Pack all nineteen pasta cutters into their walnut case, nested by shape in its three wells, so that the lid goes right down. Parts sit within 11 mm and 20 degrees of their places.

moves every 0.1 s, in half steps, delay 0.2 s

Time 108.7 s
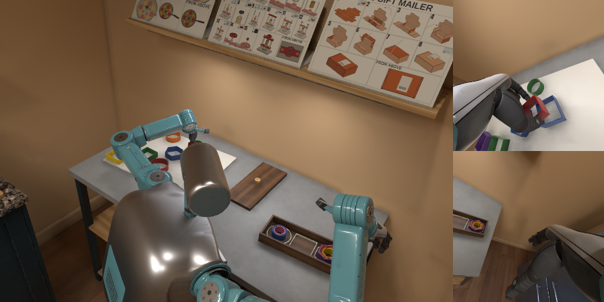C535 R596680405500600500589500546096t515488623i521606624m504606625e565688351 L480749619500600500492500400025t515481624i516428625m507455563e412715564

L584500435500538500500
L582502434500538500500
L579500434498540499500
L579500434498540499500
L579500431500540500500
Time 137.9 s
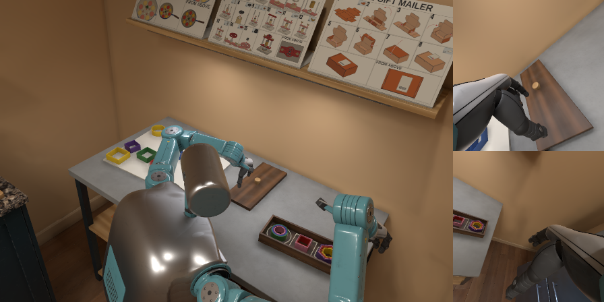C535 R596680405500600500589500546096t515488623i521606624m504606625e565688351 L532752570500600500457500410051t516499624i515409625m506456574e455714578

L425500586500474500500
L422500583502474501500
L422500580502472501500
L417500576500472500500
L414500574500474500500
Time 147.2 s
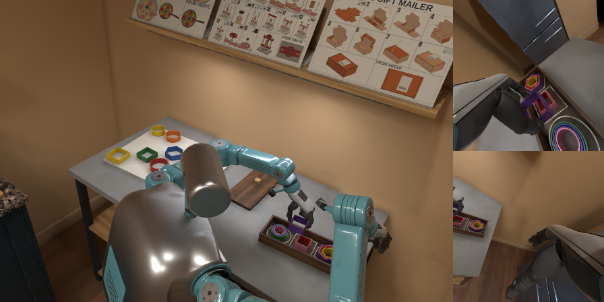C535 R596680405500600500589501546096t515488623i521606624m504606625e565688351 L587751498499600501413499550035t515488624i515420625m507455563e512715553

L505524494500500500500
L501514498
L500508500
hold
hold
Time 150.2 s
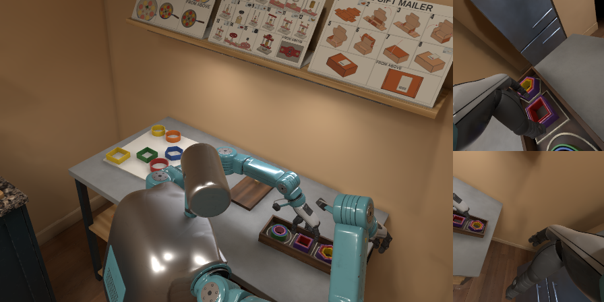C535 R596680405500600500589500546096t515488623i521606624m504606625e565688351 L589756495501600500414501551052t515499624i515408626m507456567e511717554

L428490586499496502500e418500566
L425500589499494502500
L425502589502494501500
L424500590502494501500m500500501
L424502587500494503500
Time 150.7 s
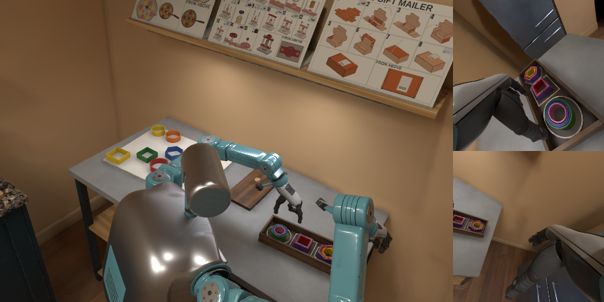C535 R596680405500600500589500546096t515488623i521606624m504606625e565688351 L571751516501600500412501547056t515502624i515405626m507456573e489717570

L424502587499494502500
L425502589499494502500
L425500589499494502500e399494515
L425500589500494503500e400490508
L425500589502494501500
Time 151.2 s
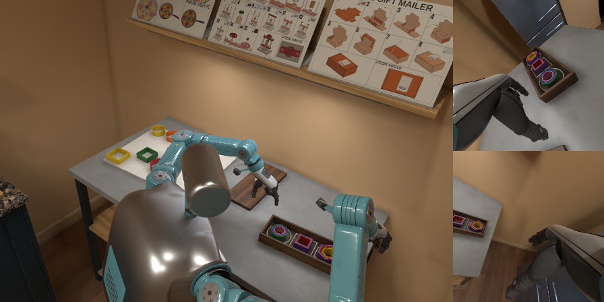C535 R596680405500600500589500546096t515488623i521606624m504606625e565688351 L551752539501600500409501542056t515502624i515405626m507456574e462718578

L425500589502494501500
L425500589502494501500
L425500589499494502500
L425500589499494502500
L425500589500494500500
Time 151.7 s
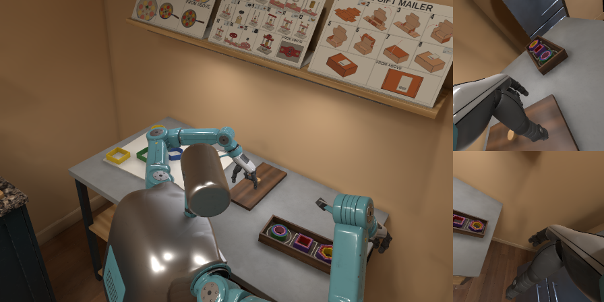C535 R596680405500600500589500546096t515488623i521606624m504606625e565688351 L532752562501600500407501537056t515502624i515405626m507456574e437716576

L426500587502494501500
L425500589502494501500
L425500589500494503500
L425500589499494502500
L426500587500494500500
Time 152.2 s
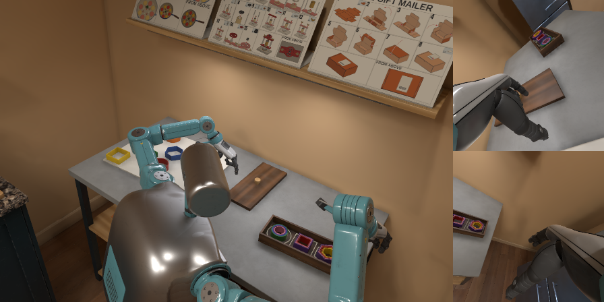C535 R596680405500600500589500546096t515488623i521606624m504606625e565688351 L512752585501600500405501532056t515502624i515405626m507456574e423714571

L425502589502494501500e484502494
L425502589502494501500e494506498
L425500589502494501500
L426502587502494501500
L430506583502494501500
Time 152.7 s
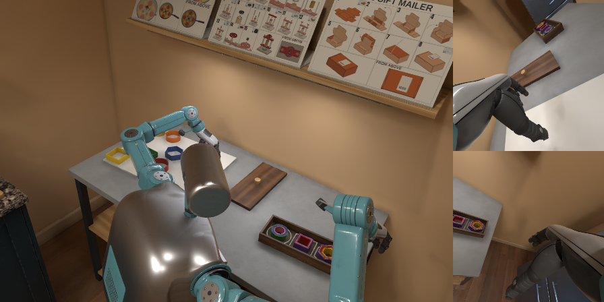C535 R596680405500600500589500546096t515488623i521606624m504606625e565688351 L492752608501600500404501527056t515502624i515405626m507456574e420714569

L446526564
L465546543
L483546522
L495532509
L500516500
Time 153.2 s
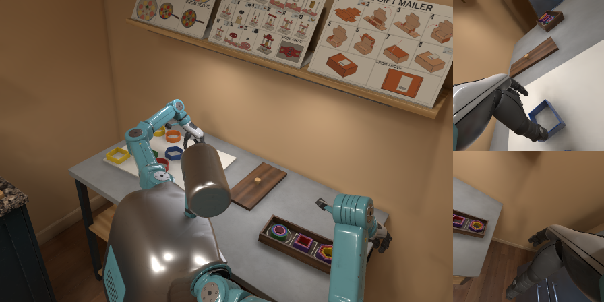C535 R596680405500600500589500546096t515488623i521606624m504606625e565688351 L478758625501600500403501524056t515502624i515405626m507456574e424715571

hold
hold
hold
L499520502t500494500i500504500
L499536502t500489500i500510500
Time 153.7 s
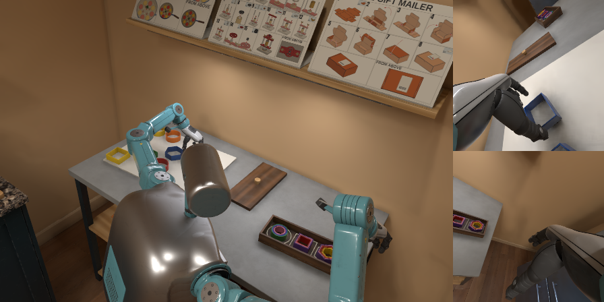C535 R596680405500600500589500546096t515488623i521606624m504606625e565688351 L477761625500600500403500524056t515502624i515405626m507456574e424715571

L500536500t500488500i500511500
L500522500t500488500i500510500
L500510500t500498500i500501500
Lt500495500i500504500m500500498
Lt501492500i501508500m500500497
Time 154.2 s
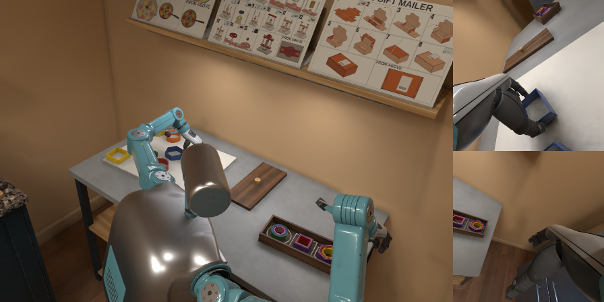C535 R596680405500600500589500546096t515488623i521606624m504606625e565688351 L477767625500600500403500524041t515491624i515415626m507456574e424715571

Lt501491500i501509500
L500502500t500489500i501511500m500500497
Lm500500497
Lm500500497
L500496500m500500497
L500486500t501489499m500500497
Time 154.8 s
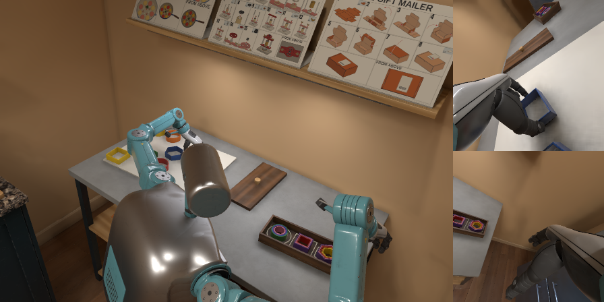C535 R596680405500600500589500546096t515488623i521606624m504606625e565688351 L477767625500600500403500524040t515491625i515416626m507456569e424716571

L500466500
L500444500m500500497
L508426491
L522418474
L542434452499502502500m500499498
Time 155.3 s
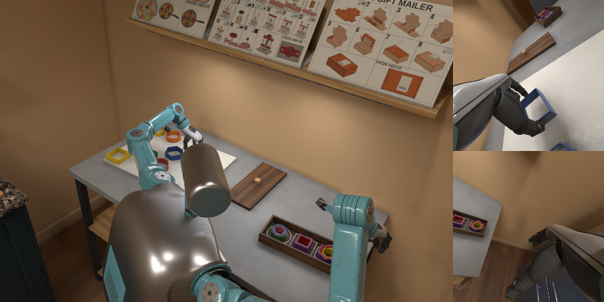C535 R596680405500600500589500546096t515488623i521606624m504606625e565688351 L478757625500600501403500524040t515490624i515415626m507456565e424715571

L559466430499504502500
L573490417500506500500
L575500411498506499500
L575502411498506499500
L575504411498506499500
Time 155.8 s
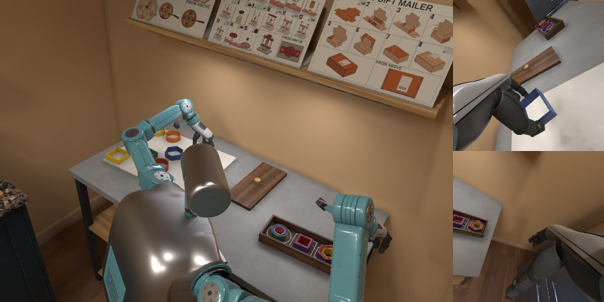C535 R596680405500600500589500546096t515488623i521606624m504606625e565688351 L493748607499600501404499527040t515490624i515415626m507455563e420713569

L576502410498506499500
L576502410498506499500
L575502411498506499500
L575502414500506500500
L575500414500506500500
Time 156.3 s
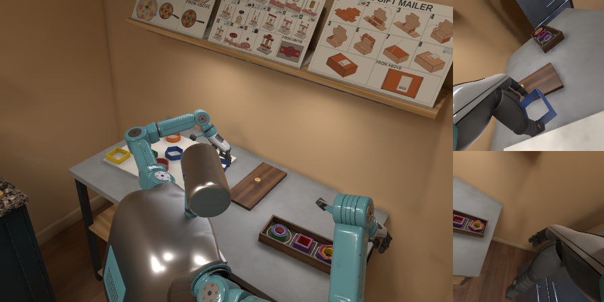C535 R596680405500600500589500546096t515488623i521606624m504606625e565688351 L513748584499600501405499532040t515490624i515415626m507455563e425714572

L575500411498506499500e558504522
L575500411498506499500
L574500413501506498500
L575504411500506500500
L576502413500506500500
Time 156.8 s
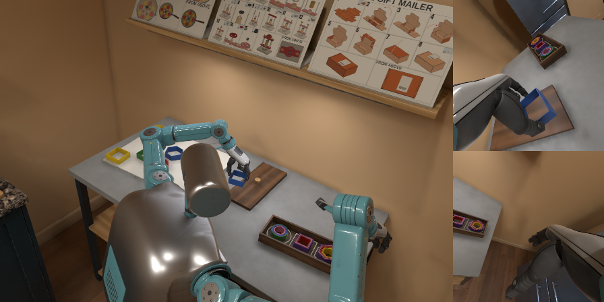C535 R596680405500600500589500546096t515488623i521606624m504606625e565688351 L532748561499600501407499537040t515490624i515415626m507455563e442716577

L574500413500506500500e592500504
L574500413500506497500e593496497
L574500413500506497500
L575500414500506500500
L576502413500506500500
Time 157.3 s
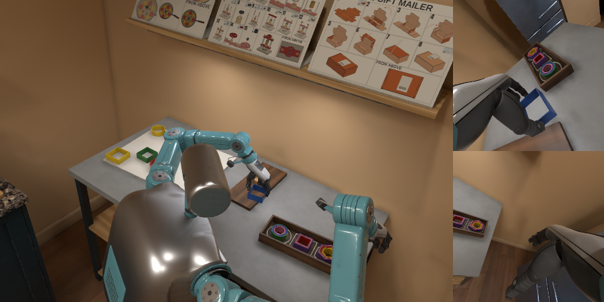C535 R596679405500600500589500546096t515488623i521606624m504606625e565688351 L552749539499600501409499542040t515490624i515415626m507455563e467716577

L575502411
L574500413500504497500e597492460
L574500413501506498500e593490451
L574500413501506498500e591492444
L574500413498506499500e587494438
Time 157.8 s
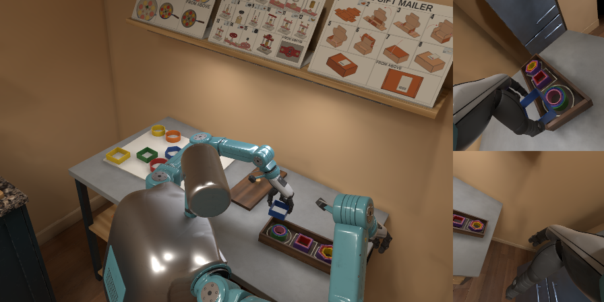C535 R596680405500600500589500546096t515488623i521606624m504606625e565688351 L572749516499600501411498546040t515490624i515415626m507455563e494715568

L571508419e577498437
L563516428
L545526446501502498500
L526532470
L512530489
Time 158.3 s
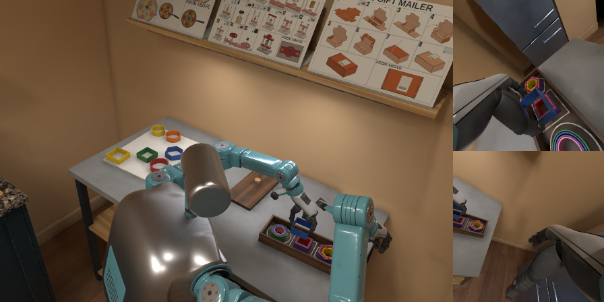C535 R596680405500600500589500546096t515488623i521606624m504606625e565688351 L589752496499600501413498549040t515490624i515415626m507455563e513715552

L504520498
L500510500
hold
hold
hold
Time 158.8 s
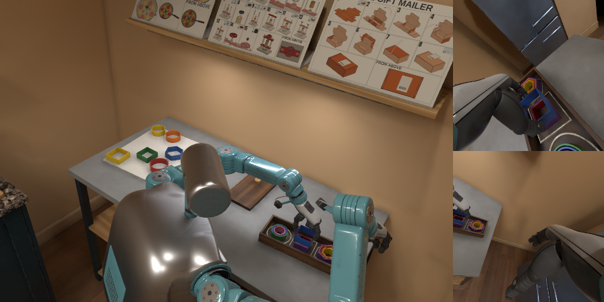C535 R596680405500600500589500546096t515488623i521606624m504606625e565688351 L590757495499600502413498549040t515490624i515415626m507455563e514718551

L500506500498500499500
L500510500
L500514500498500499500
L500514500498500499500
L500520500
L500524500498502499500
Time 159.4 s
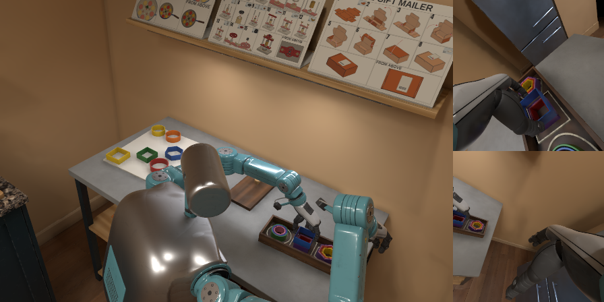C535 R596680405500600500589500546096t515488623i521606624m504606625e565688351 L590759495500600500413500550040t515490624i515415626m507455563e513720551

L498528499
L500528500
L500522500
L500516500
hold
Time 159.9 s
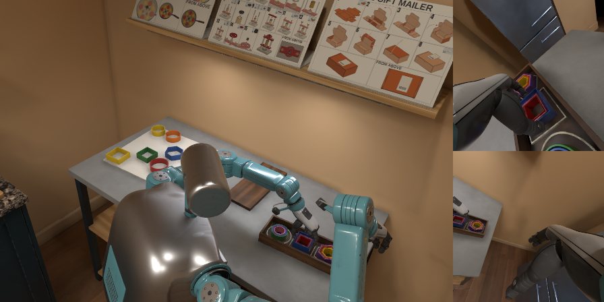C535 R596680405500600500589500546096t515488623i521606624m504606625e565688351 L590766494501600500414501550040t515490624i515415626m507455563e513724552

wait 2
Lt500495500i500505500
Lt500499500i500501500
Lt500501500i500499500
L500498500t500502500i500498500
L500488500t500502500i500498500
L500476500t500503500i500497500
L499454502t500509500i500492500m500501504e502468501
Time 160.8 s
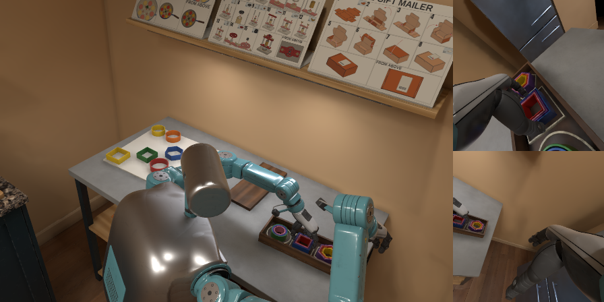C535 R596680405500600500589500546096t515488623i521606624m504606625e565688351 L590766495501600500414501550044t515493624i515413626m507455563e513724552

L493438508t500512500i500489500m500502507
L474440533502496501500i500492500m500502508
L450454560502492501500m500500506
L434474578500488500500m500499504
L429490587500484500500m500499503
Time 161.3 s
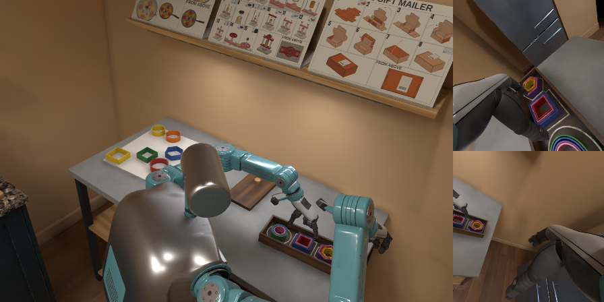C535 R596680405500600500589500546096t515488623i521606624m504606625e565688351 L585753501501600500412500548061t515505624i515402626m507457571e508716557

L428500588499480502500e411498563
L426502587499476502500
L424500587500476503500
L424500587502476501500
L425500586502476501500
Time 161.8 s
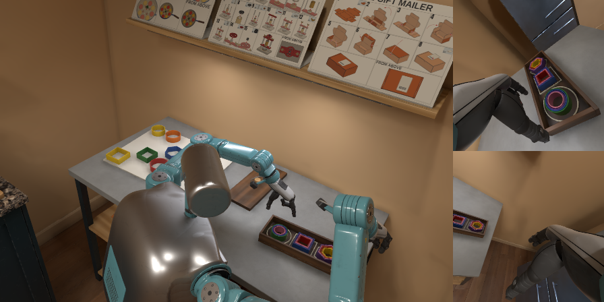C535 R596680405500600500589500546096t515488623i521606624m504606625e565688351 L566752523501600500405501531061t515505624i515402626m507456574e484716573

L423502584499476502500
L422500583499476502500
L420500582499476502500e393492507
L419500580502476501500e392488499
L419500580502476501500
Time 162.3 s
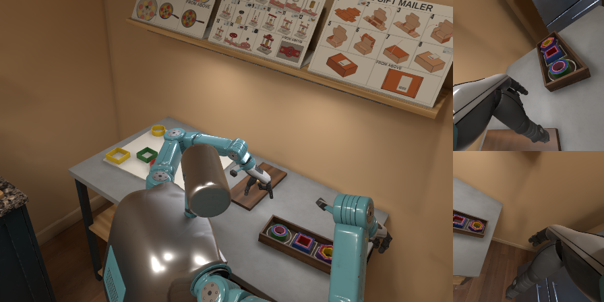C535 R596680405500600500589500546096t515488623i521606624m504606625e565688351 L545752545501600500400501510061t515505624i515402626m507456574e456716578

L417500579500476503500
L416500578499476502500
L413500575500476500500
L411500574500476500500
L411500571502476501500
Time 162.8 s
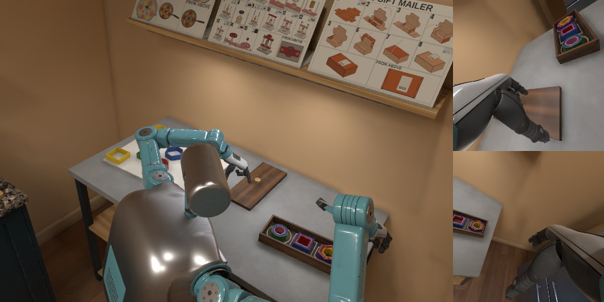C535 R596680405500600500589501546096t515488623i521606624m504606625e565688351 L523752566501600500401501488061t515505624i515402626m507456574e428715573

L411500571500474503500
L410500570499474502500e426500451
L408500568500476500500e433504449
L406500564500476500500
L405500563502476501500
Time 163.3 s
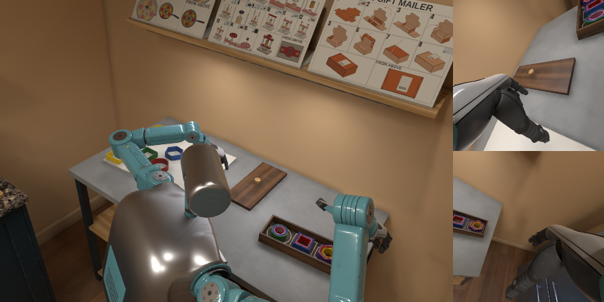C535 R596680405500600500589500546096t515488623i521606624m504606625e565688351 L499752584501600500406501466061t515505624i515402626m507456574e407714560

L403502562500476503500
L403500562499476502500e460504454
L402500560500476500500e466506457
L402500557500476500500e471504461
L400500556502476501500e475502465
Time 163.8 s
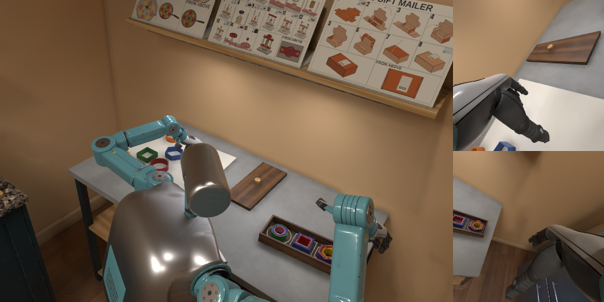C535 R596680405500600500589501546096t515488623i521606624m504606625e565688351 L474752600501600500416500446061t515505624i515402626m507456574e395714547

L399500555502476501500e481502470
L399500555500474500500e484502473
L399500552500474500500e487502478
L399500552499476502500e492502488
L397500551500478503500e497502495
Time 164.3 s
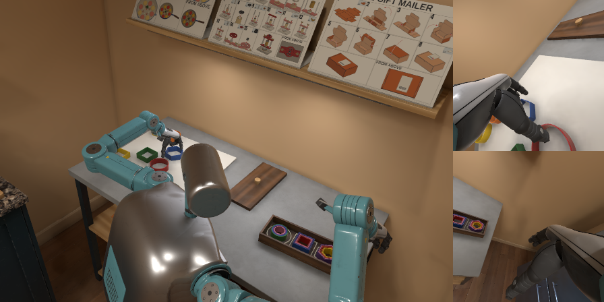C535 R596680405500600500589500546096t515488623i521606624m504606625e565688351 L448752614501600500430501429061t515505624i515402626m507456574e390715540

L400502550502482501500
L404508549502486501500
L425526538502492501500
L450544523502496501500
L477544511
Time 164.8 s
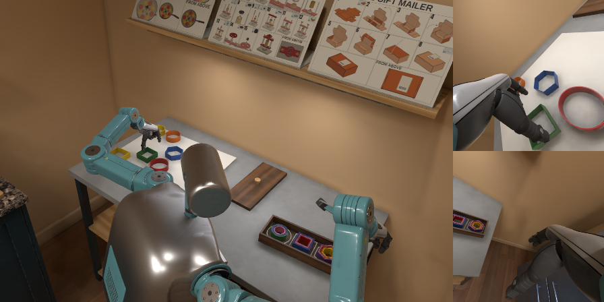C535 R596680405500600500589500546096t515488623i521606624m504606625e565688351 L423754626501600500440500420061t515505624i515402626m507456574e390716540

L493530505
L500516500
hold
L500500500500498500500
hold
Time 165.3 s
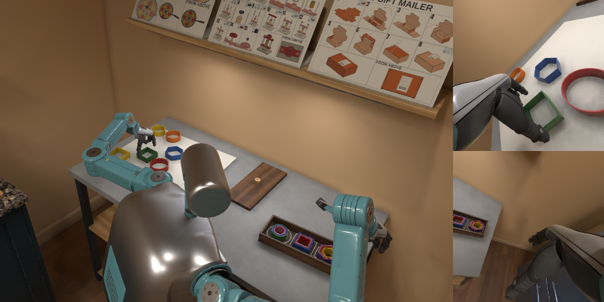C535 R596680405500600500589500546096t515488623i521606624m504606625e565688351 L420761628500600500441500419061t515505624i515402626m507456574e390719540

hold
L500520500t500494500i500504500
L500536500t500488500i500510500
L500536500t500488500i500510499
L500522500t499489500i500509499
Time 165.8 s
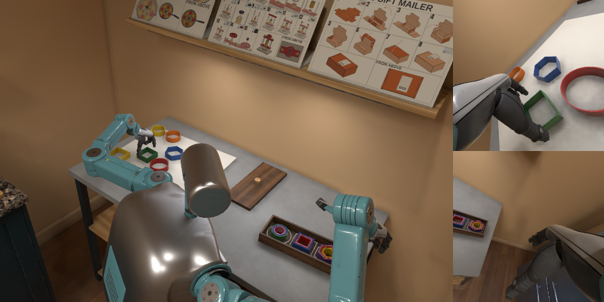C535 R596680405500600500589500546096t515488623i521606624m504606625e565688351 L420765628500600500442500419054t515500625i515406626m507456574e390720540

L500510500t499500500i500498500
Lt500496500i500502501
Lt501492500i501507501m500500497
Lt501489500i501510500
Lm500500497
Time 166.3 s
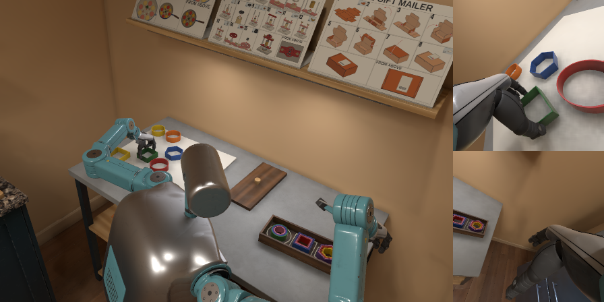C535 R596680405500600500589500546096t515488623i521606624m504606625e565688351 L420768628500600500442500419046t515494624i515410626m507456573e390721540

Lt500489500i500510500m500500497
Lt500488500m500500497
L500496500m500500497
L500486500m500500497
L500466500
L500442500i501511500m500500497
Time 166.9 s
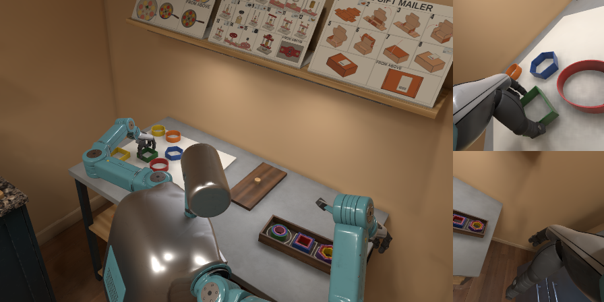C535 R596680405500600500589500546096t515488623i521606624m504606625e565688351 L420766628500600500442500419045t515493624i515411625m507456568e390720540

L512426495
L533420484500504500500m500500497
L560436471499508502500
L584466459499514502500e500492500
L598492453498518499500m500499499
